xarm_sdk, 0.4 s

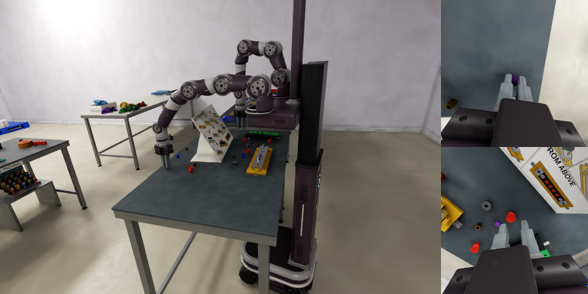R 327 -192 122, 0 0 -100, 94 -34 0, 25. L 569 318 29, 0 0 -100, 100 0 0, 12. Base. Camera -287 1172 569, 47 -81 -36, -88 -48 -7
right.set_servo_cartesian([327.3, -191.8, 121.9, 179.9, 0.1, 70.3])
right.set_gripper_position(227)
left.set_servo_cartesian([568.9, 318.1, 28.9, 179.8, 0.2, 89.9])
left.set_gripper_position(109)
base.move(0.0, 0.0, 0.0)

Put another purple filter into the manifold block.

right.set_servo_cartesian([327.2, -191.8, 122.0, 179.9, 0.1, 70.3])
left.set_servo_cartesian([569.0, 318.1, 75.7, 179.9, 0.2, 89.9])
left.set_gripper_position(0)
base.move(0.2, 0.0, 0.0)
